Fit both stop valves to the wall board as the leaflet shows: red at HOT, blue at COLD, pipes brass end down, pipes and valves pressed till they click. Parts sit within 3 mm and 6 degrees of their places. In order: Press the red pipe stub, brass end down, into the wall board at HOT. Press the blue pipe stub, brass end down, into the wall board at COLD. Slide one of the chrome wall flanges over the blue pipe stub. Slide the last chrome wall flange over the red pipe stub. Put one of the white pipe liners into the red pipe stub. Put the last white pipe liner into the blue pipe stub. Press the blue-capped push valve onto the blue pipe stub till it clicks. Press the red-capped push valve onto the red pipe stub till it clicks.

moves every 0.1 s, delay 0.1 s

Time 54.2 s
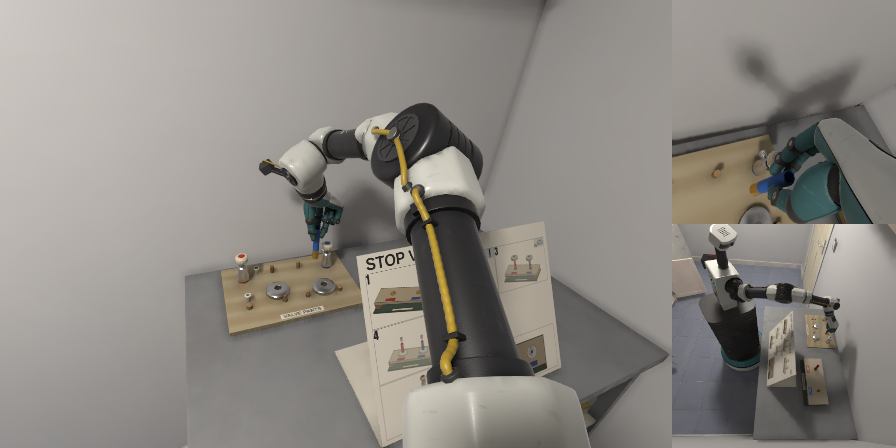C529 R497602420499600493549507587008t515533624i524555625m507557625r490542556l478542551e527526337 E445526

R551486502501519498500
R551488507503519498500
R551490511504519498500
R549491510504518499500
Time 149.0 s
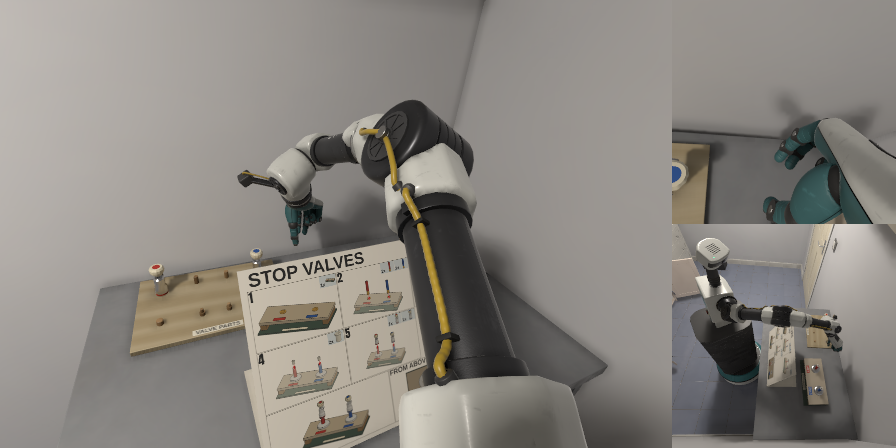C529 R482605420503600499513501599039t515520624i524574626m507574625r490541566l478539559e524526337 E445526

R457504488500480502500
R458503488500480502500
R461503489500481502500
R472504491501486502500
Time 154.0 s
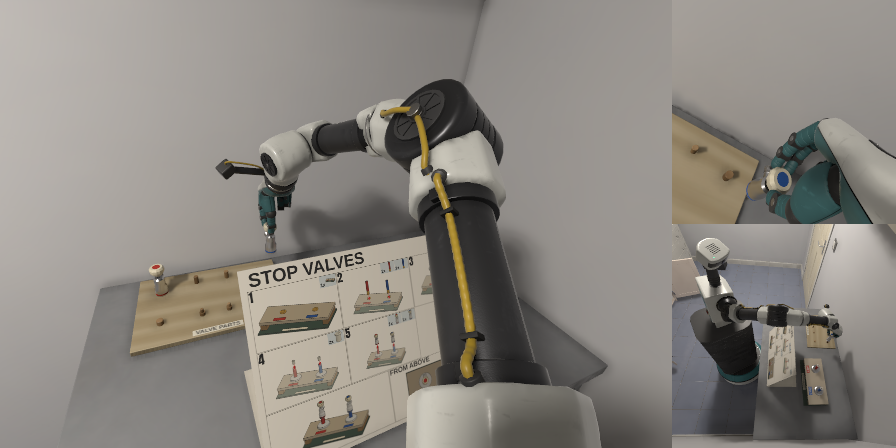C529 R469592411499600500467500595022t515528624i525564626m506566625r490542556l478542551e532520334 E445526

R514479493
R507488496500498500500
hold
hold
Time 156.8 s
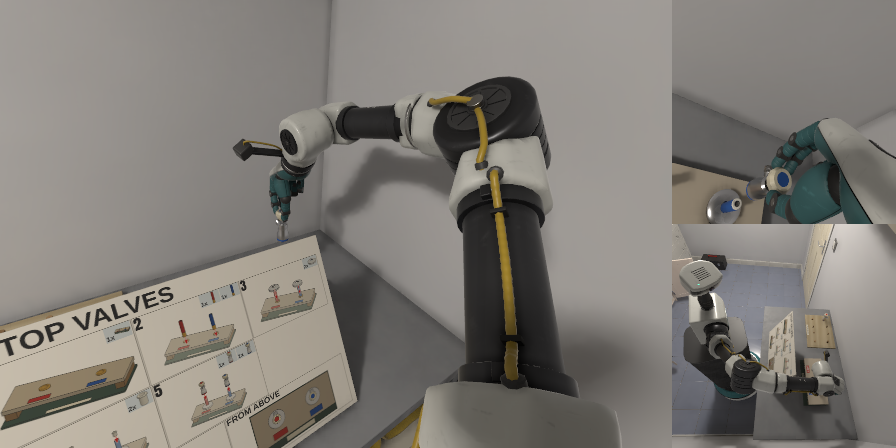C529 R475583409500600500462500593022t515528624i524564626m506566625r490542556l478542551e541519332 E445526

R501504490501496500500
R503510484501493499500
R503513484501493500500
R501510489501495500500
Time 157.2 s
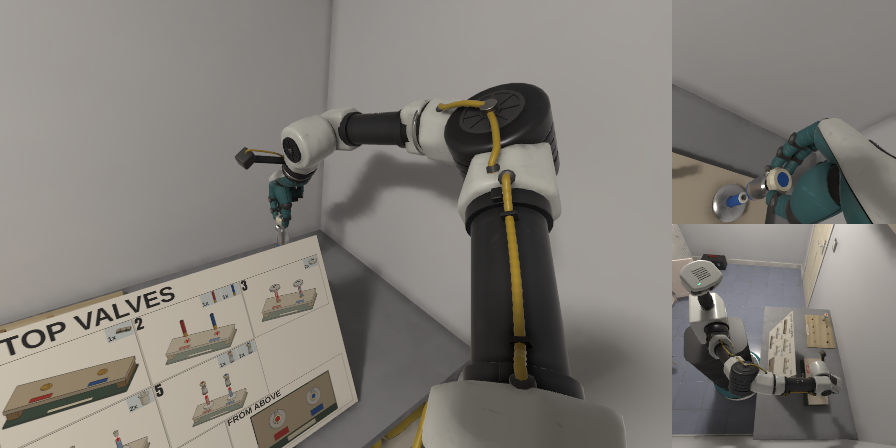C529 R476586406500600501457499590022t515528624i524564626m506566625r490542556l478542551e544520332 E445526

R500506494
hold
hold
hold
hold
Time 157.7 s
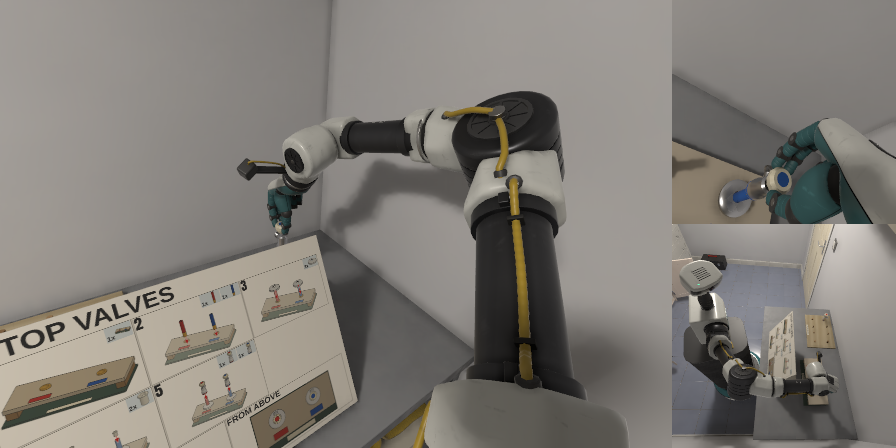C529 R476589404500600502454499589022t515528624i524564626m506566625r490542556l478542551e546521332 E445526

hold
R501499499
R501501499500500499500
R501503498
R500503498
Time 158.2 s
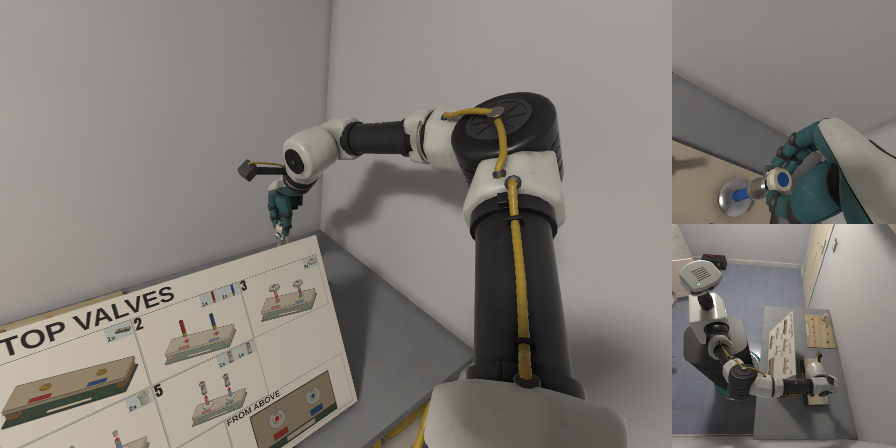C529 R476590405501600502454499589022t515528624i524564626m506566625r490542556l478542551e546522332 E445526

R500504498
R500504498
R501506498
R501507498
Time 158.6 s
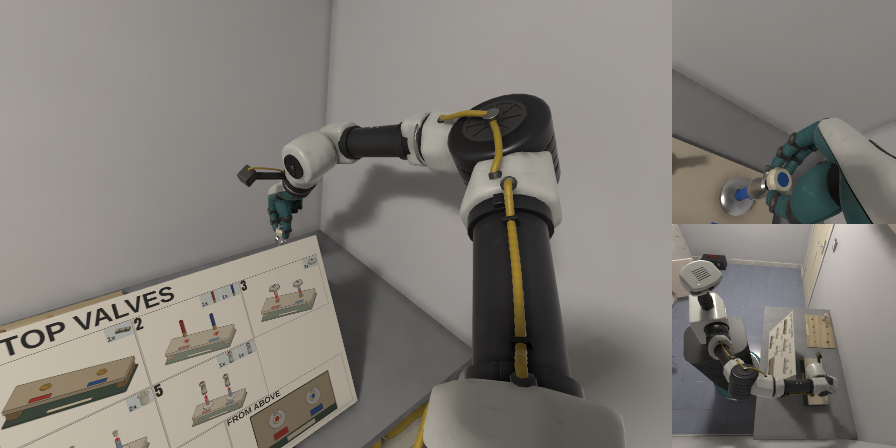C529 R476592404501600501454499589022t515528624i524564626m506566625r490542556l478542551e546522332 E445526

R500507498
R500505498
R500504498
hold
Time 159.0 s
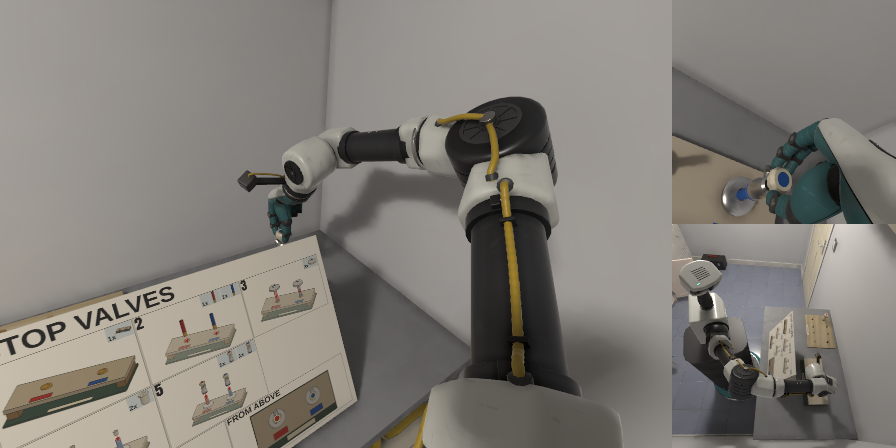C529 R476594405501600502454499589022t515527624i524563626m506566625r490542556l478542551e545523333 E445526

hold
hold
hold
Rt501507499i499496499m500497499
R500498498t500501500i500499500m500499500
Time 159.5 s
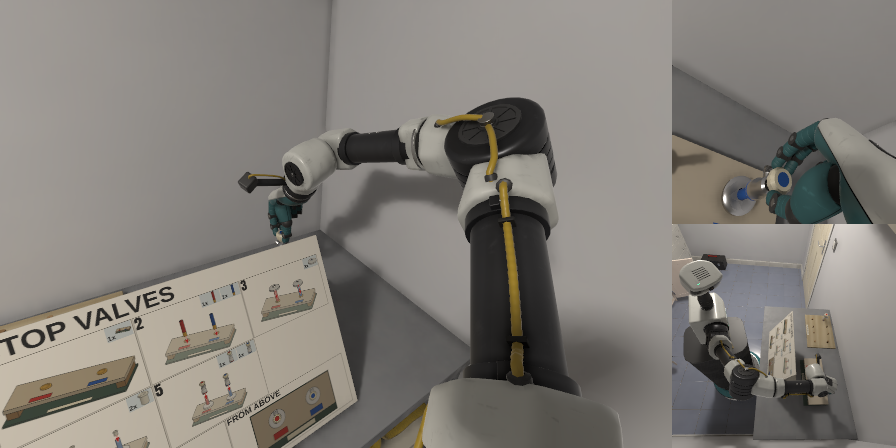C529 R476595405501600502454499589022t515527624i524563626m506566625r490542556l478542551e545523333 E445526

R500495498t500498500i500502500m500502500
R501493498t500498500i500503500m500503500
R501488498499500501500
R501485498
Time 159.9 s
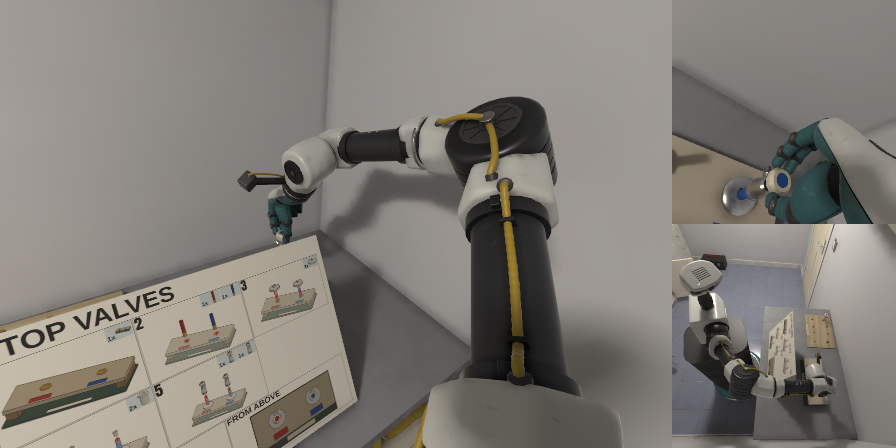C529 R476594405501600501454499589027t515525624i524565626m506568625r490542556l478542551e546523333 E445526

R501487498i500503500r500499502l500499501
Rr500499504l501498505
Rl500499503
Rr500499506l501498503
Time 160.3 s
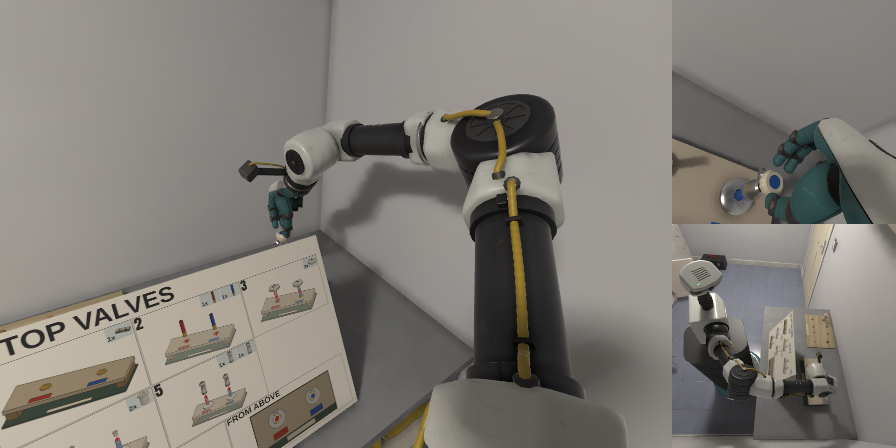C529 R476590404500600500454500589029t515524624i524569626m506569625r490541558l478541553e546522332 E445526

Rl501498503
Rr500499505
Rt500505500i499494500m500495500l500500503
hold
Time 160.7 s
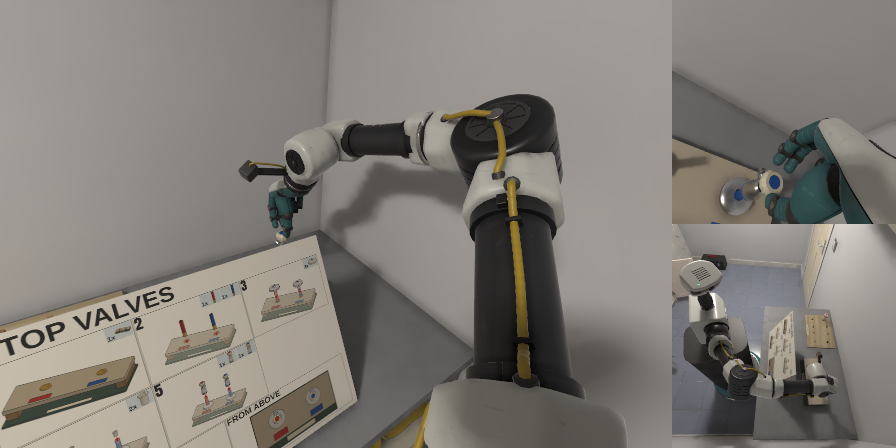C529 R476590405500600500454500589030t515524624i524569626m506569625r490540564l479538557e546522332 E445526

Rt500505500i500493500m500495500
Rt500505500i500494500m500495500
Rt500504500i500494500m500495500
Rt500505500i500493500m500495500
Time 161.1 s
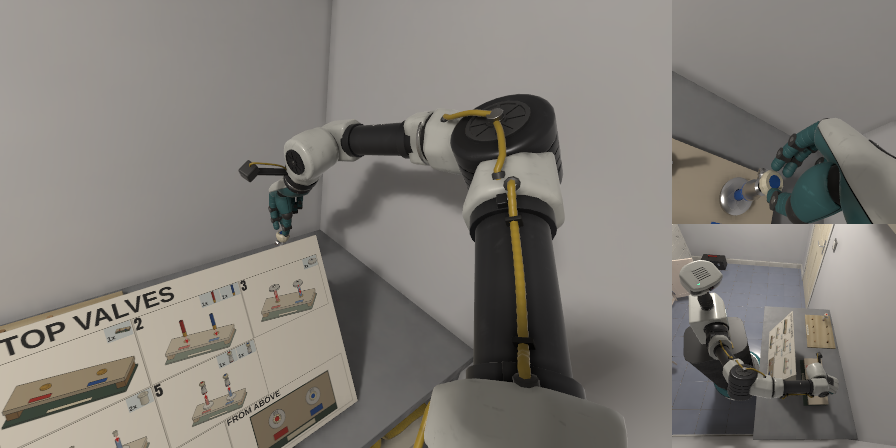C529 R476590405500600500454500589016t515530624i524561626m506562625r490540566l478539559e546522332 E445526

Rt500505500i500493500m500495500
Rt500505500i500493499m500495500
Rt500505500m500494500
R500501498t500505500m500495500
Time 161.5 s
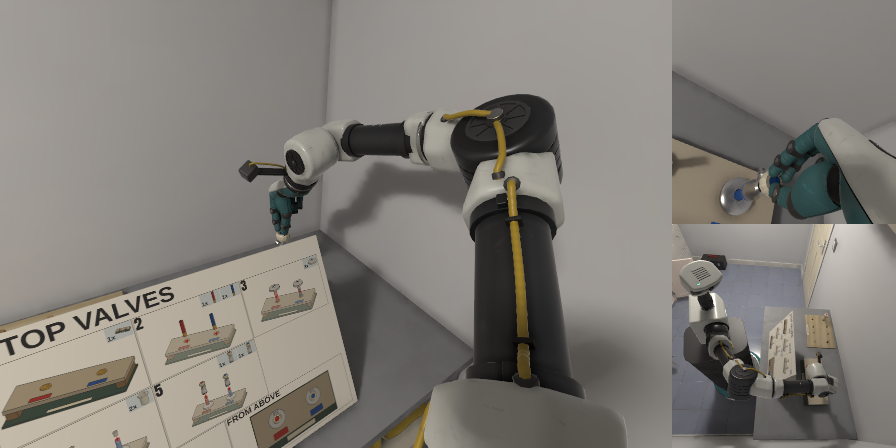C529 R476590405500600500454500589003t515536625i524553626m506556626r490540566l478539559e546522332 E445526

R500504498t500505500
R500506498t500504499i499498500m500498499
R501508499t501509497i499496499m500495498r500500498l501501499
R501509499t502513495i498493497m499493496r500500497l501501497
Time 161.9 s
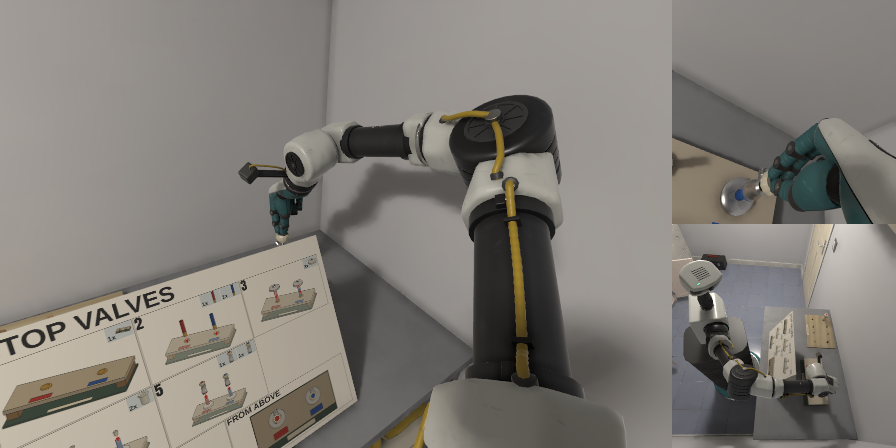C529 R476591405500600501454499589000t515541625i524551626m506551626r490540566l478539559e546522333 E445526

R501510499
R500511499t502513495i498494497m499493496r500500497l501500498
R500512500r500500497l500500498
R500512500499500499500l500500498
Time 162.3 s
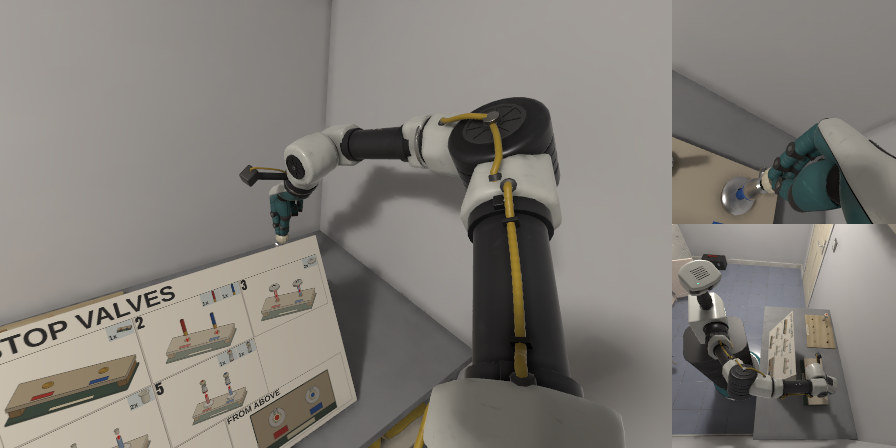C529 R476592405500600501454499589000t515543624i524550625m506550625r490540563l479540556e546523334 E445526

R500513499r500500497l500500498
R500513499l500501498
Rr500501497l500501498
R500510499l500501498
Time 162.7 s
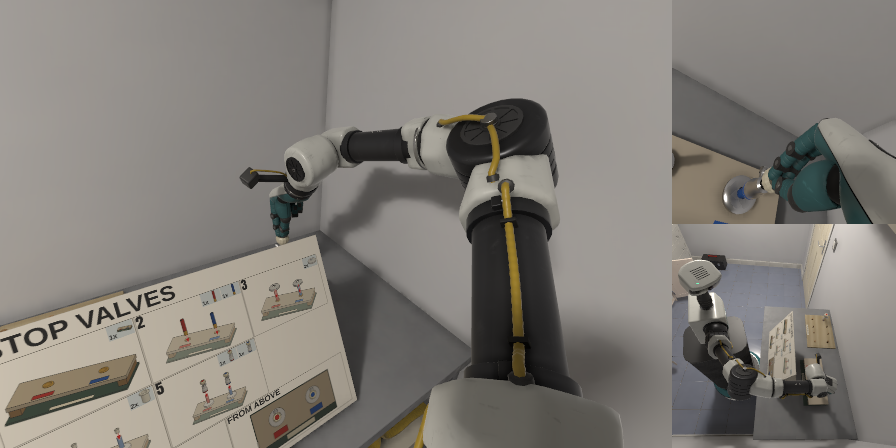C529 R476593405500600500455499589000t515543624i523550625m506550625r490540559l478540553e546523334 E445526

R500511499r500501498l500501498
R500512498
R500512499499500499500r500501499
R500513499
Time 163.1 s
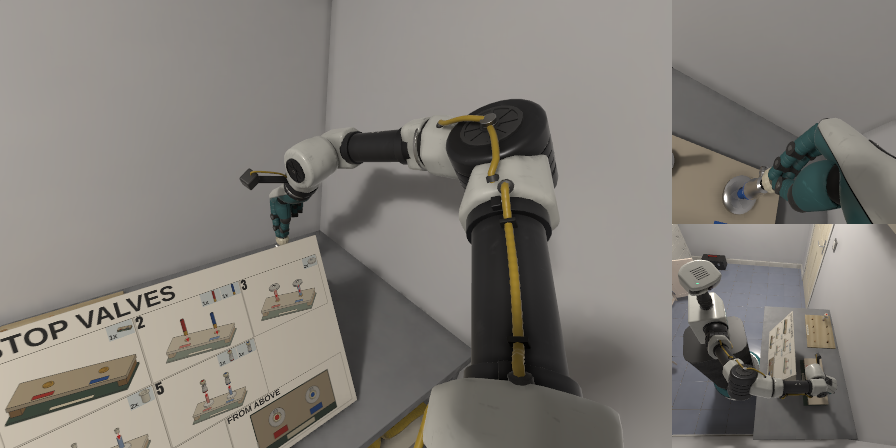C529 R476593405500600501455499589000t515543624i523550625m506550625r490541557l478542551e546524335 E445526

Rr500502499
R500514499
hold
hold
R500504499
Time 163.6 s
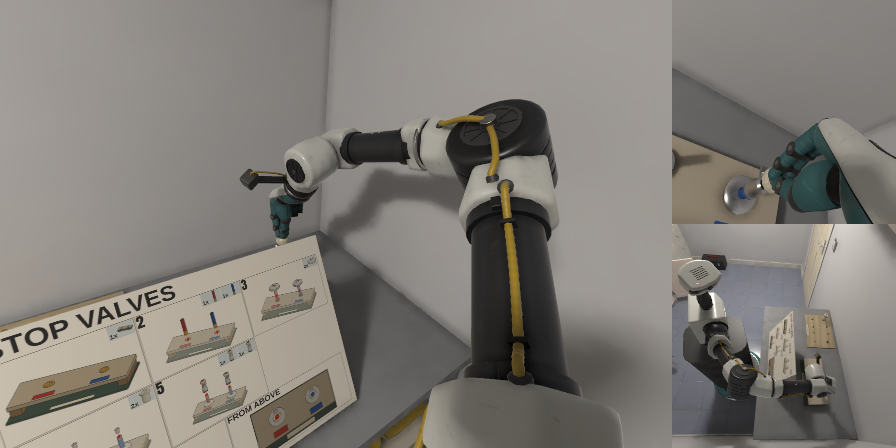C529 R476593405500600501455499589000t515543624i523550625m506550625r490543556l478542551e546524335 E445526

R500495499
R500485500
R500477499500500500500
R500479496
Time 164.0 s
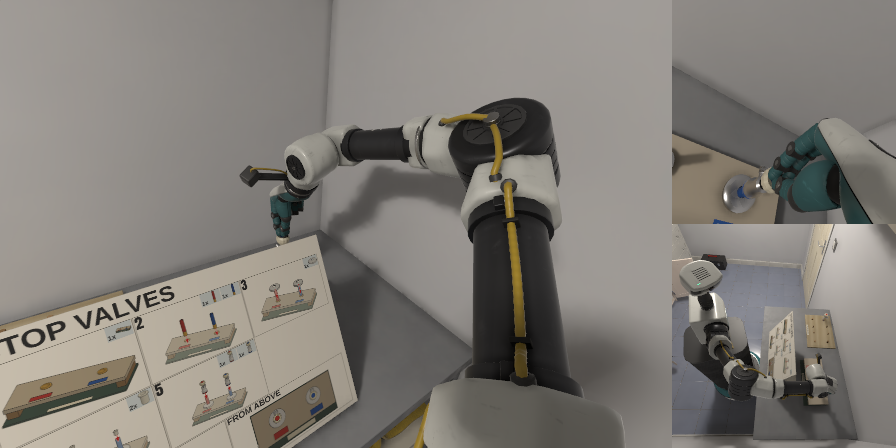C529 R477592404501600499455501589000t515543624i523550625m506550625r490543556l478542551e546523332 E445526

R500489495
hold
hold
hold
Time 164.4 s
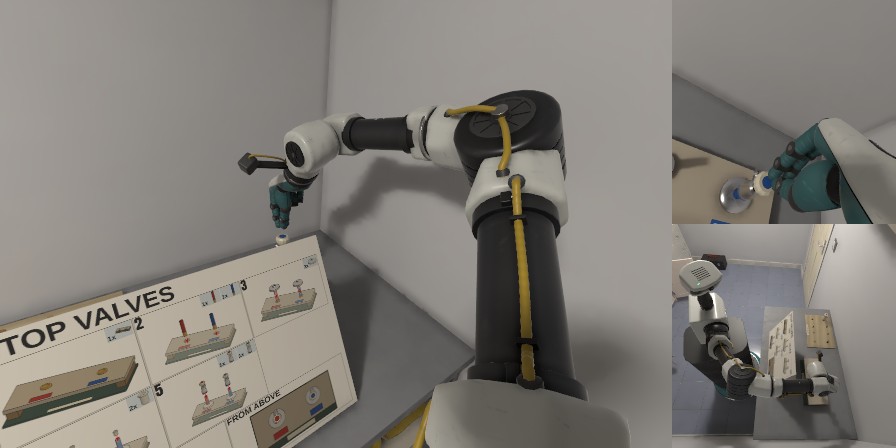C529 R476587404500600500454500589000t515543624i523550625m506550625r490543556l478542551e547521332 E445526

Rt501509497i499495499m500495498r499501499l500501499
Rt501502500i500498500m500498500
Rt501502499i500498499m500499499r500499502l501499502 B502505507
Rt501501499i500499499m499499499r500498504l501498504 B506513520
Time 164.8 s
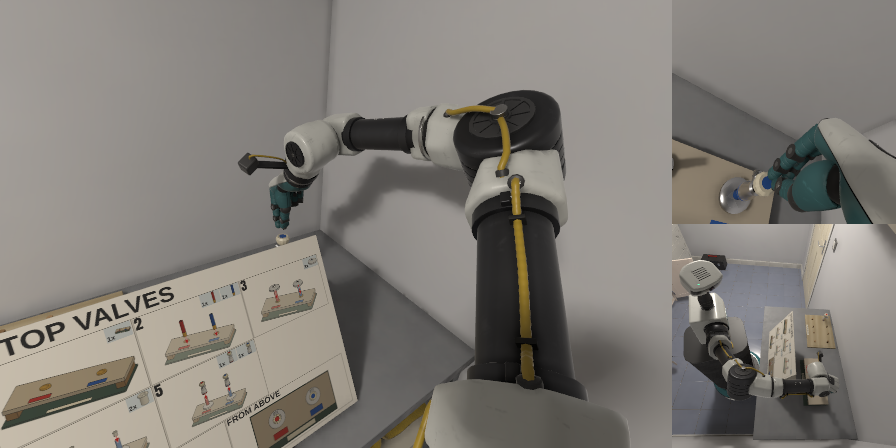C529 R476587404500600500455501589000t515542624i524550626m506550625r490544555l478543550e547521332 E445526

Ri500501500r500498505l501498505 B511522535
Rt501504499i500501500r500499504 B514531549
Rm500498500 B517539561
Rr501500500 B519545569
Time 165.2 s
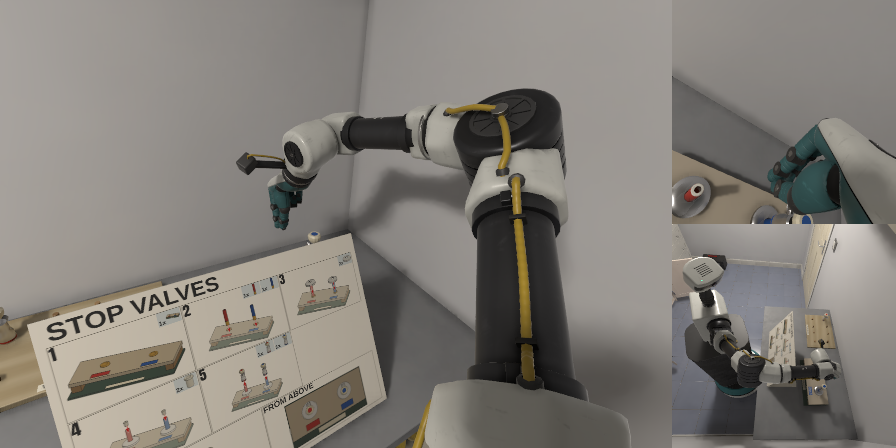C529 R475587403500600500455500589000t515540624i523548625m506550625r490541561l478540555e545521331 E445526

Rr500500499 B521548574
Ri500502500r499500500 B521550577
Rt501503498r500500501 B521549575
Rl500500501 B520546571
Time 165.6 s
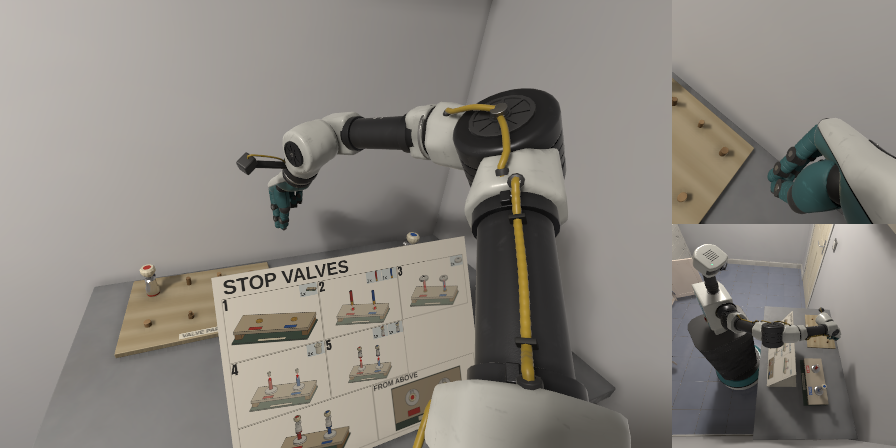C529 R476587404501600500454501589000t514540624i523548625m506549625r490541561l479540555e547521331 E445526

Rt501505498 B518542565
Rt501505499l501500500 B515534554
Rr500500499 B512526542
Rl500500499 B508517528
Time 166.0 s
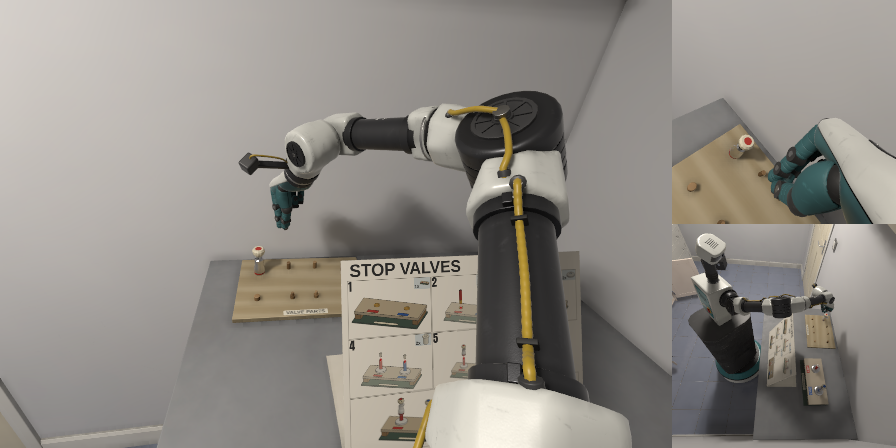C529 R477587404501600500455501589000t514540624i523548625m506549625r490541562l479540556e549521332 E445526

R503499500l500500499 B503508513
Ri501502500
hold
hold
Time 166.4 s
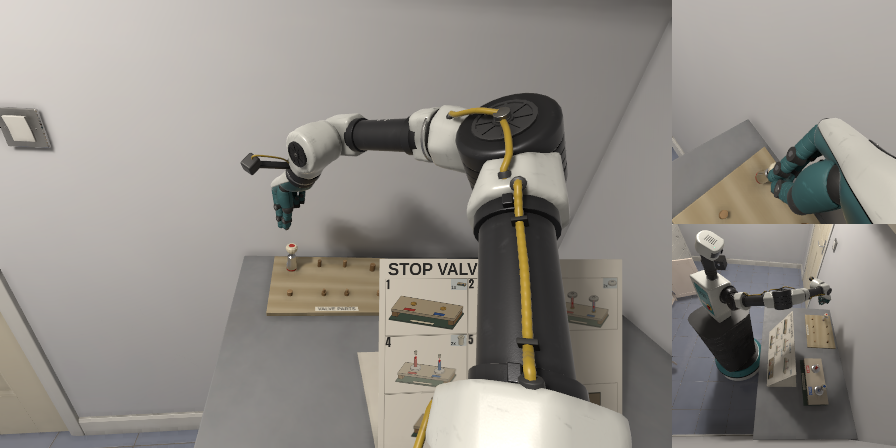C529 R478587405500600500455501589000t514540624i523548625m506549625r490541561l479540555e548522332 E445526

hold
hold
hold
Rt501504498
